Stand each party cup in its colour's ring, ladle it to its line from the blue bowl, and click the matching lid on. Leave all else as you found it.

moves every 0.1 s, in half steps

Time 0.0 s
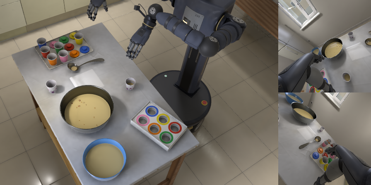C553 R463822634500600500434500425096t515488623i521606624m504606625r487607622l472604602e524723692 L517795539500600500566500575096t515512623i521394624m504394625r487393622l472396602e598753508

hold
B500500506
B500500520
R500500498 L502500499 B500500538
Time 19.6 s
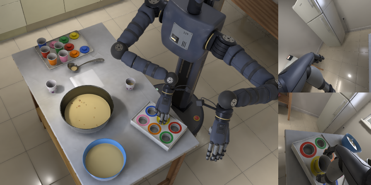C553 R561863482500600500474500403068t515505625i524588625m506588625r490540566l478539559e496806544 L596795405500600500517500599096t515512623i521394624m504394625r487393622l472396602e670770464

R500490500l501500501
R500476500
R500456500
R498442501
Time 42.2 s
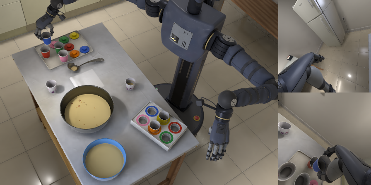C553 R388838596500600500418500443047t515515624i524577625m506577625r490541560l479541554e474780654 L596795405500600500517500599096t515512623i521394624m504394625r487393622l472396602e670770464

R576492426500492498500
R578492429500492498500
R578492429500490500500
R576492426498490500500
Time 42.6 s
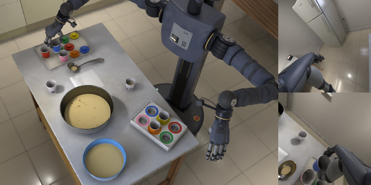C553 R405836580499600501422500438047t515515624i524577625m506577625r490541560l479541554e475779656 L596795405500600500517500599096t515512623i521394624m504394625r487393622l472396602e670770464

R576492426499490498500
R576492426500490498500
R576492428500492498500
R576492428500492500500e484496473 Le500500502
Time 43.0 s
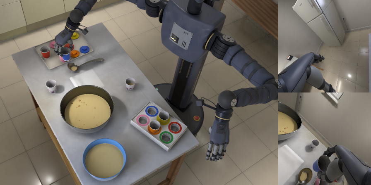C553 R422835563500600501426500432047t515515624i524577625m506577625r490541560l479541554e473780652 L596795405500600500517500599096t515512623i521394624m504394625r487393622l472396602e670770464

R578490429500490500500e481496468
R576488426500490500500e477498461
R578494429500490498500e476500455
R578492429499490498500
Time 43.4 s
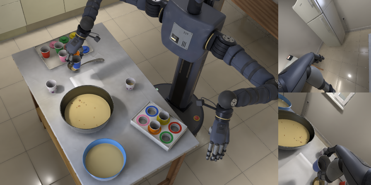C553 R439833546500600501431500427047t515515624i524577625m506577625r490541560l479541554e468779644 L596795405500600500517500599096t515512623i521394624m504394625r487393622l472396602e670771464

R579494431500492500500
R581494432500492500500
R581494434500490500500
R582496436500490500500e481496427
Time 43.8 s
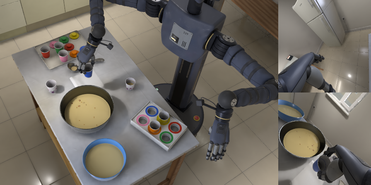C553 R454831533500600500436500423047t515515624i524577625m507577625r490541560l479541554e463780630 L596795405500600500517500599096t515512623i521394624m504394625r487393622l472396602e670771464

R584498436498490500500
R587498439498490500500
R589498442500492498500
R590500446500492500500
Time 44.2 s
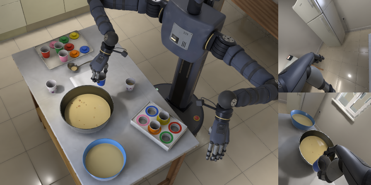C553 R473831518500600500442500419047t515515624i524577625m507577625r490541560l479541554e459780613 L596795405500600500517500599096t515512623i521394624m504394625r487393622l472396602e670771464

R591504449500490500500
R594506453500490500500e508502411
R595506458500490500500e515498409
R598510463500490500500e521504408
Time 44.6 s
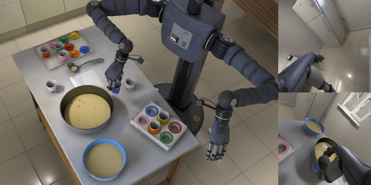C553 R493832507500600500448500415047t515515624i524577625m507577625r490541560l479541554e461781593 L596795405500600500517501599096t515512623i521394624m504394625r487393622l472396602e670771464

R600512469500492500500
R601514476500492500500t499505500r500501499
R602516480500492500500
R603520483500492498500e544512416
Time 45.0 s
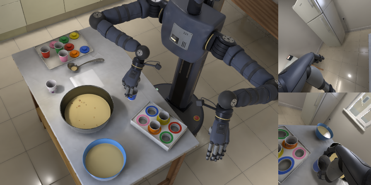C553 R518835499500600501454500411047t515515624i524577625m507577625r490542559l479541554e467784573 L596795405500600500517500599096t515512623i521394624m504394625r487393622l472396602e670771464

R601520484499492498500
R593518484498492500500
R584520486500492500500
R563530489
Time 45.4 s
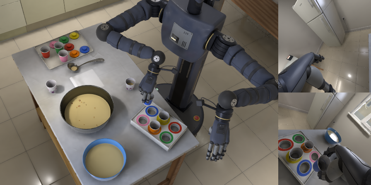C553 R537839496500600500459500409047t514515625i524577625m507577625r490542559l479541554e478788556 L596795405500600500517500599096t515512623i521394624m504394625r487393622l472396602e670770464

R541542494500496500500
R519550499e517524488
R506552500t501505500
R500538500
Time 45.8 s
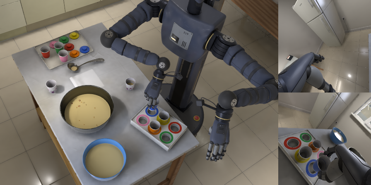C553 R545849494500600501461500408047t514515625i524577625m507577625r490542559l479541554e482794553 L596795405500600500517500599096t515512623i521394624m504394625r487393622l472396602e670770464

R500520500
R500508500
hold
hold
